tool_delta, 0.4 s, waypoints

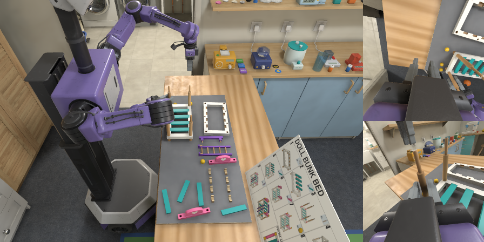R -77 821 951, 69 16 71, 72 0 -70, 25. L 37 736 1122, 0 100 -1, 1 -1 -100, 29. Base. Camera 926, -1 72 69, 100 1 0

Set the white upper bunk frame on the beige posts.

R606503483499496501500 L526576501500499547503 B500500500
